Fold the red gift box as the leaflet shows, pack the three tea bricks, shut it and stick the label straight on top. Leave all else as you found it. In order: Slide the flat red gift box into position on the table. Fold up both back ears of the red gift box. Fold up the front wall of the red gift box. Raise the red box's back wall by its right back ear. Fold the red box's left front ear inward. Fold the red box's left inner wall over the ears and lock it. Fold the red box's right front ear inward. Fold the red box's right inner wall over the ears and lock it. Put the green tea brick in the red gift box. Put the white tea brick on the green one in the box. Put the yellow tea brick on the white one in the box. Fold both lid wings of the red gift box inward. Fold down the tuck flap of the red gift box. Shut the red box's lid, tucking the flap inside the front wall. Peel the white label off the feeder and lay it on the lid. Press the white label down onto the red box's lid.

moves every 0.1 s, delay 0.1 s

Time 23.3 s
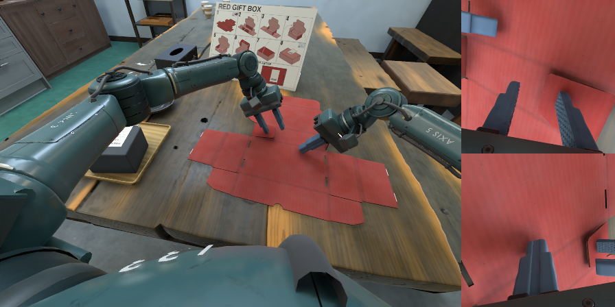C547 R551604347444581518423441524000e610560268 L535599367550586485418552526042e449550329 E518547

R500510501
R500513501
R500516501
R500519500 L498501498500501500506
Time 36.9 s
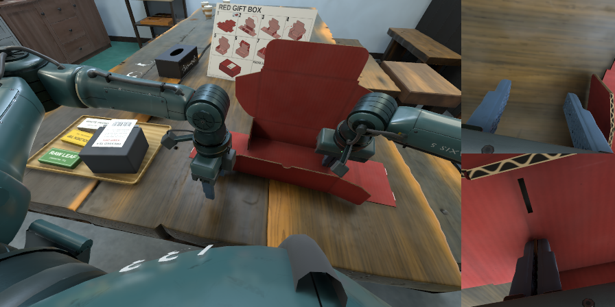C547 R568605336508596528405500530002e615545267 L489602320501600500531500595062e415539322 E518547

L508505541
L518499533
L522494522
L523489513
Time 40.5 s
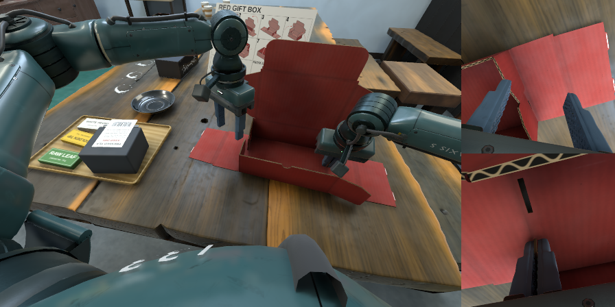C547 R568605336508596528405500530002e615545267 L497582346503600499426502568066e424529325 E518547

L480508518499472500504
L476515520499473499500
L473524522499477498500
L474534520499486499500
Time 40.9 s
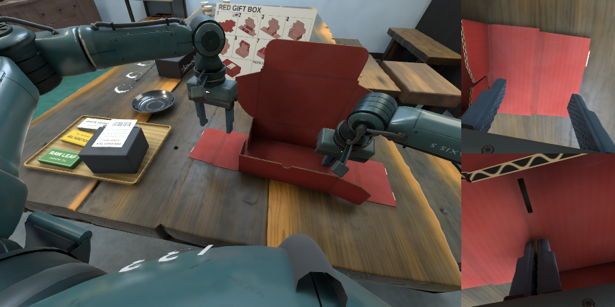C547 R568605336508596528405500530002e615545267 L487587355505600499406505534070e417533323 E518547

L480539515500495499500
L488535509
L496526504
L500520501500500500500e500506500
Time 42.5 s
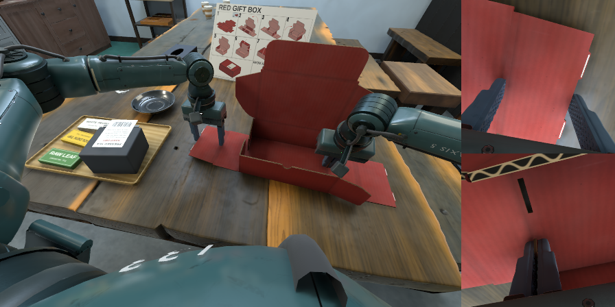C547 R568605335508596528405500530002e615546267 L483601358505600499405505530072e416538323 E518547

L513482497
L515483496
L517483495
L519486494
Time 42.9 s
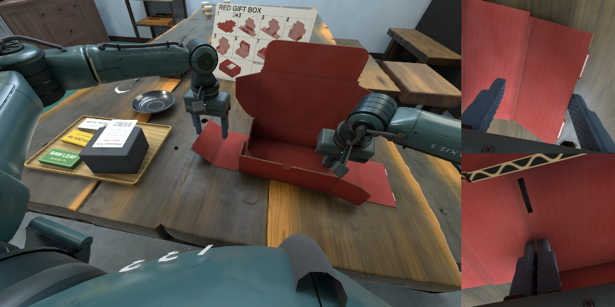C547 R568605336509596528405500530002e615546267 L487594357505600499405505530071e418536324 E518547

L519489494499501498484
L511495496499500497500
L503500500498500495476
L498503501498500495500
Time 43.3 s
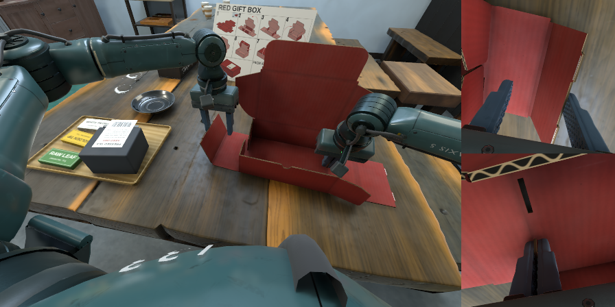C547 R568605336508596528405500530002e615546267 L491591356508600498405509530047e420535324 E518547

L497503502498500495479
L497503502498501495500
L497504502498501495479
L497504502498500495500
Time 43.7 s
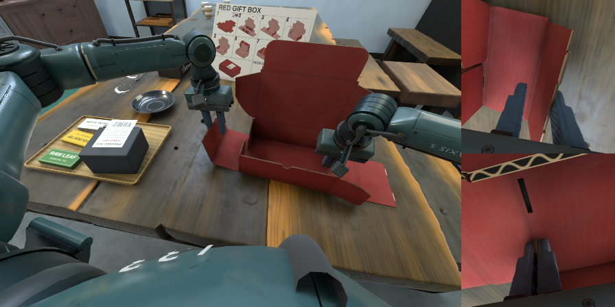C547 R568605336508596528405500530002e615546267 L489592356516599496406516530018e416537323 E518547

L497503502498500495500
L499502501499500497500
L500502501
hold
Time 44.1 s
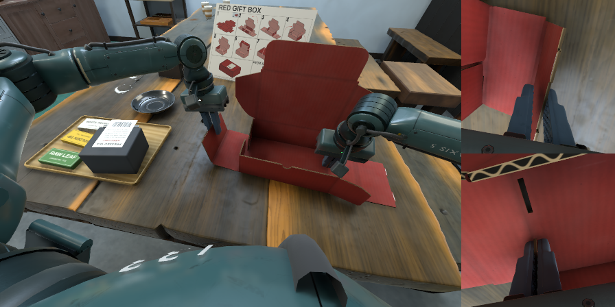C547 R568605336508596528405500530002e615546267 L488592357520598494407521530012e413538322 E518547

L501501501500500500488
hold
hold
hold
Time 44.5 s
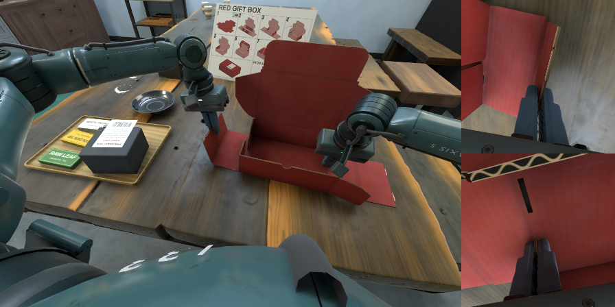C547 R568605336508596528405500530002e615546267 L489592357521598495407521530003e413538322 E518547

L500500501e501494500
Re500504500 L502489500499500500500e500492500
L505476499499501499500e501491500
L510471497
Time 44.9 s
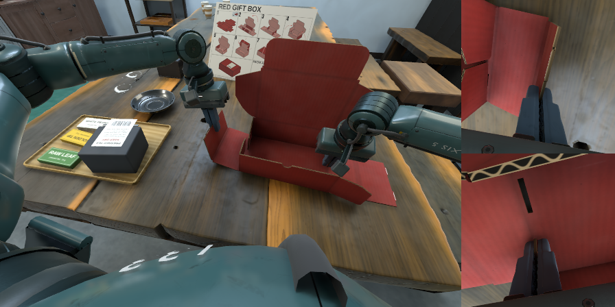C547 R568605336508596528405499530002e615545266 L490587356522597494407523529002e413536322 E518547

L516474495500501503500
L520478494502501506500
L524482492502501508500
L526487492503501509500
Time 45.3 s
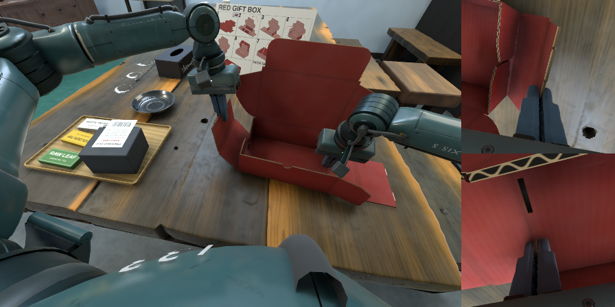C547 R568605335508596528405499530002e615545266 L497577354515599496406515529002e422530325 E518547

L528490491503501510500
L532493490503501510500
L537498488503502509500e543486505
L534503489501502503500
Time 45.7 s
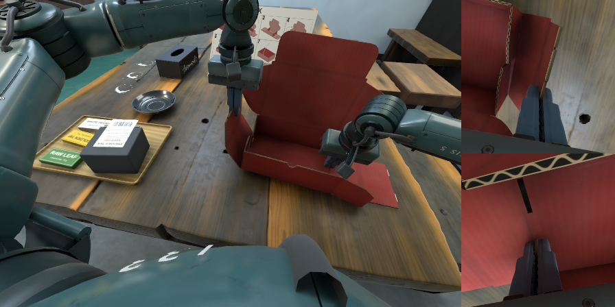C547 R569605335507596529405498530002e616545266 L508573350498600501404498530002e438524328 E518547

L510503497
L502501500500501499500
L502500500
L502499500500501499510
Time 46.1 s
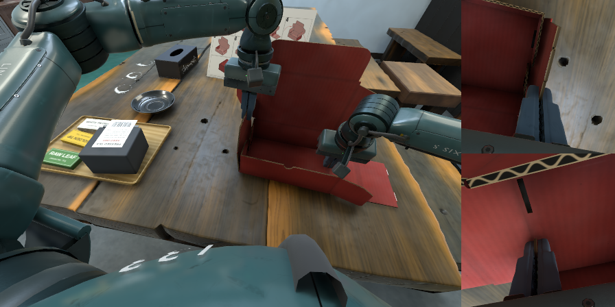C547 R568605335508595528405500530002e615545266 L510574350496600502404495529002e441523328 E518547

L500496502499501498508
L498492503499501497514
L496490505499501497500
L494490505499501496500
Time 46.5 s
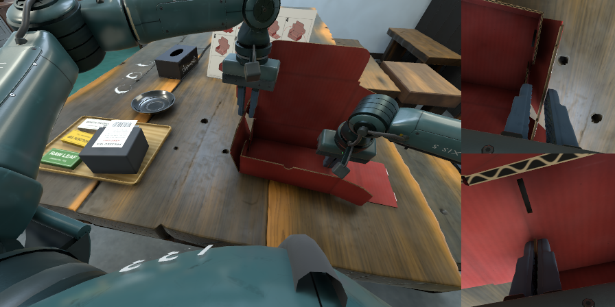C547 R568606335509595528405500530002e615545266 L509571350499600501405499530018e439522327 E518547

L481488509496500488500
L466489513492500479495
L456501516491500474500
L455515516491500474493
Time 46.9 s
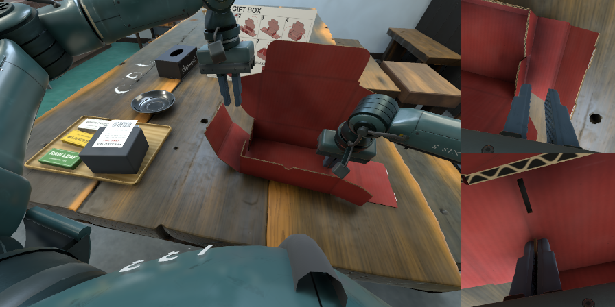C547 R568606335509595528405500530002e615545266 L496567355525596493408526530013e418529323 E518547

L459526515491500475500e448531476
L462532515491500474500e456529475
L467538513491500474500
L475542511492500475504
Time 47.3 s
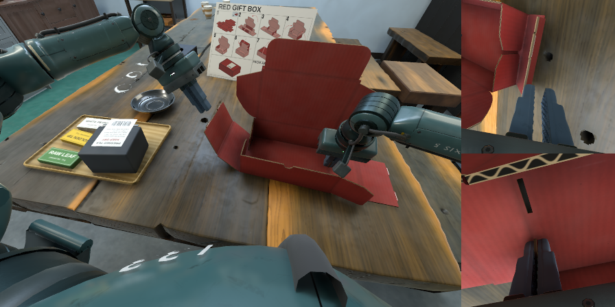C547 R568605335509595528405500530002e615545266 L480579360559579481425562524010e400542313 E518547

L497545505494500480500
L519539499496499485518
L531514494499498492500
L532488493502495497532
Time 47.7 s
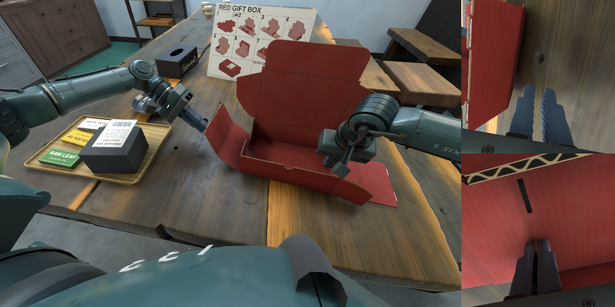C547 R568605335509595528405500530002e615545266 L484593360575562478441579519016e399552312 E518547

L533477491505494499500
L532480490506492500531e497490499
L533488490507490500500e498489500
L535494490509489500517
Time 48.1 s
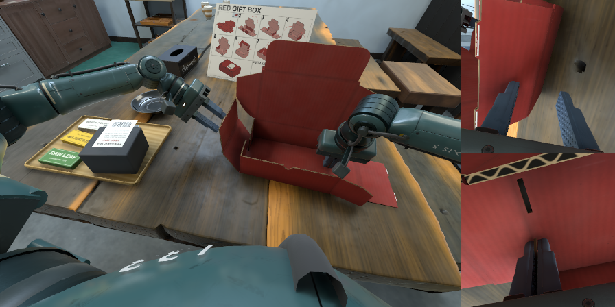C547 R568605335509595528405500530002e615545266 L498585356578562493440577520052e398548312 E518547

L533501490510489501500
L530506491510490502500
L527512494509491503500
L525515496508493505496
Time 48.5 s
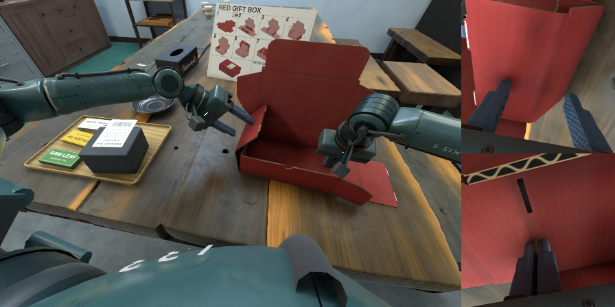C547 R568605335509595528405500530002e615545266 L511586352576563514435573521060e401545314 E518547

L517514498508495509500
L507512500509496514494
L502511501509497517500
L500511502508497517496
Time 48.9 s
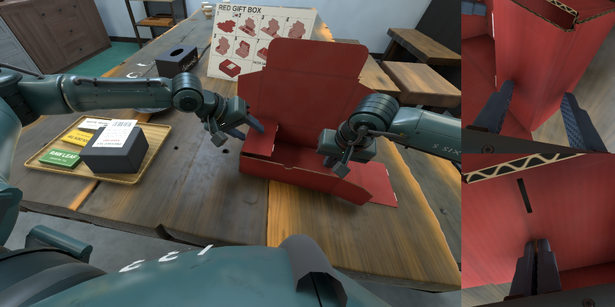C547 R568605335509596528405500530002e615545267 L516589351564572527423559526053e408542319 E518547

L499511502509497517500
L498511503509497517495e523491511
L498510502509498518500e523489511
L497509503509498518496e524489510
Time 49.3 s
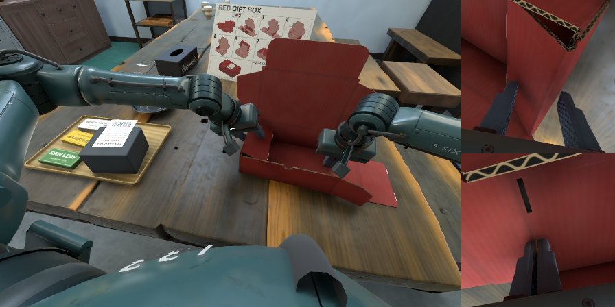C547 R568605335509596528405500530002e615545267 L516592351546579540412536529045e417538324 E518547

R498518497 L497509503509498517500
L497508503508499518496
L497507503508499518500
L496507503508499517500
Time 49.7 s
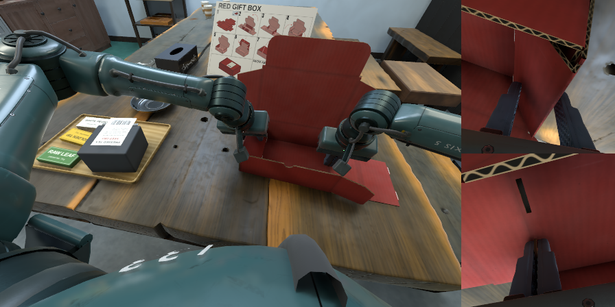C547 R568604335509596528405500530002e615544267 L515592351526582551406511531038e428533327 E518547

L496505503505499511500
hold
hold
R499512498498499500513 L496509503499499502494
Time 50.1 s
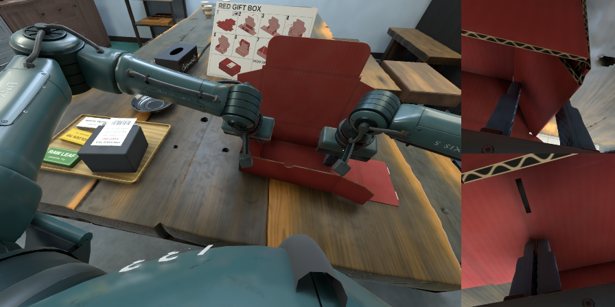C547 R568604335509596528405500531002e615544267 L515592351519581555405501531038e432532328 E518547

R499505499498499500528 L495514503499499502488
R500499500 L495516503
R499493502 L494514503500500501484
R500492502 L492512503
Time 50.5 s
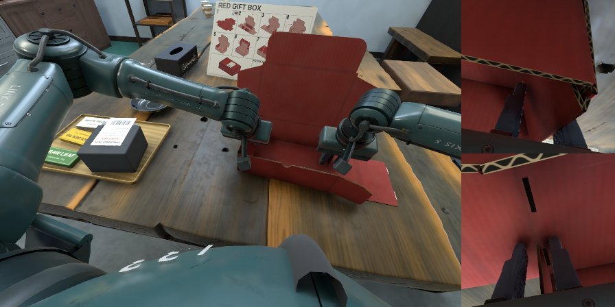C547 R568602335509596526405500530030e615543267 L513596352518581556405501531021e431534328 E518547

L492507503499500501490
L494504502499500501492
L496502502499499501493
L497502501499499501494
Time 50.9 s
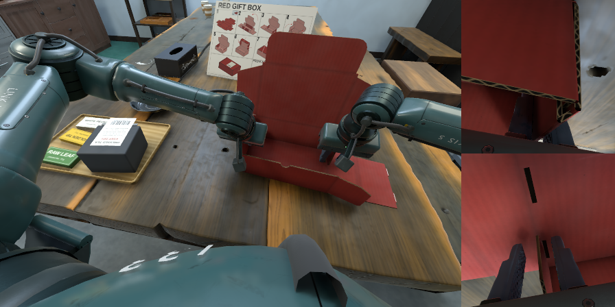C547 R568602335509596526404500530030e615543266 L512597352519581556405501531010e429535327 E518547

L498501501499500501495
L499501500499500501495
hold
hold
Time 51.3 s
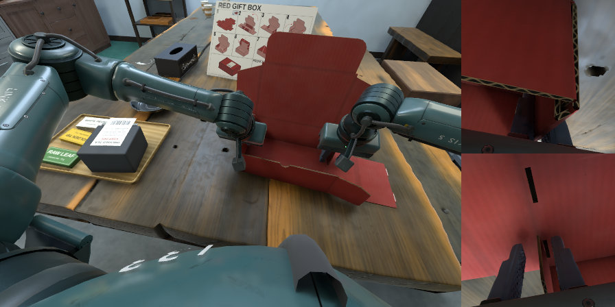C547 R568602335509596526405500530030e615543266 L511597352518582555405500531009e429535327 E518547

hold
hold
hold
hold
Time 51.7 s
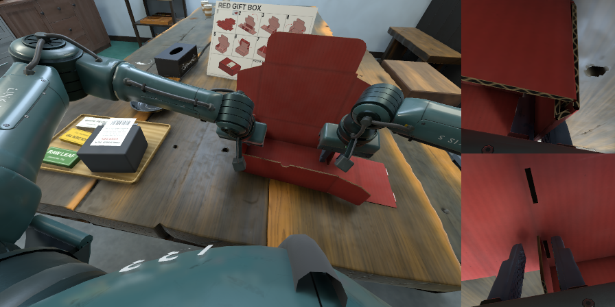C547 R568602335509596526405500530030e615543266 L511597352518582555405500531009e429535327 E518547

L499502500
R500500499
hold
L500502500
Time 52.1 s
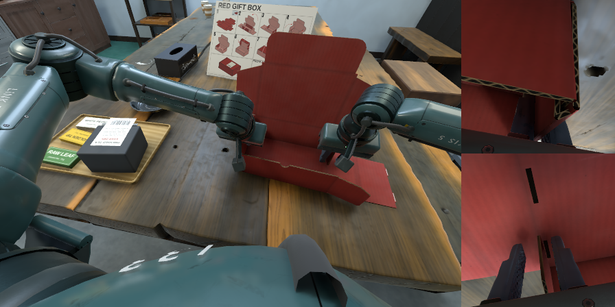C547 R568602335509596526405500530030e615543266 L511597352518581555405500531009e429535327 E518547

hold
L500503500500500500508
L500507500
L500511500
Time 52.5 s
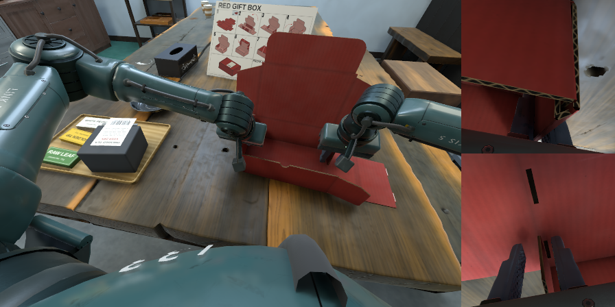C547 R568602335509596526405500530030e615543266 L511598352518581556405500531009e429535327 E518547

L500514500
L500515500
L500517500
L500520500
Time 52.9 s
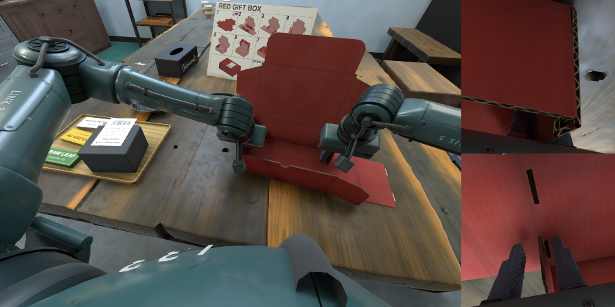C547 R568602335509596527405500530030e615543267 L511599353518582555405500531010e429537328 E518547

L500522501e504508501
L500524501501500500500
hold
L501522502
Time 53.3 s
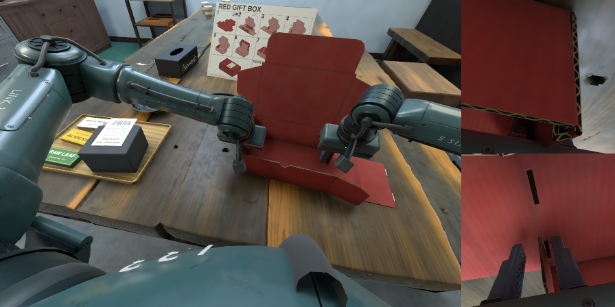C547 R568602335509596527405500530030e615543267 L511600353517583553405500530010e430536328 E518547

hold
hold
hold
hold
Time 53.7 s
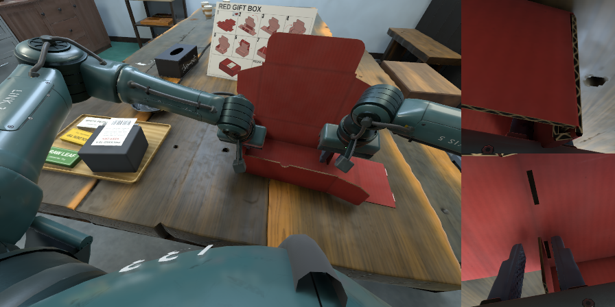C547 R568601335509596527405500530030e615543267 L511601353517583553405500530010e430536328 E518547

hold
hold
L501520503
hold
